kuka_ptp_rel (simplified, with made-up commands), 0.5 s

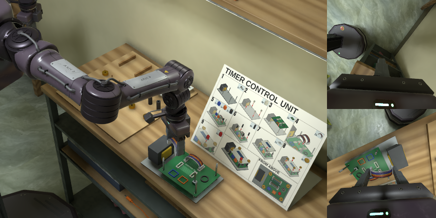R joints 100 99 -115 95 -75 -3 -67, 320 -556 112, 0 1 -100, 46 89 1, 65. L joints 110 49 -129 107 -64 6 -108, 454 250 138, 0 -1 -100, 96 29 0, 0. Torso joints 762. Base. Camera -636 -1239 1307, 59 45 -66, 61 -80 0

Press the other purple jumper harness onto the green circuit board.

R: PTP_REL {A1 -5.75, A2 -3.69, A3 -2.49, A4 -11.65, A5 8.24, A6 5.16, A7 -25.89}
R: GRIP(55.1)
L: PTP_REL {A1 0.04, A2 0.14, A3 -0.03, A4 0.09, A5 0.01, A6 -0.04, A7 -0.06}
L: GRIP(0.1)
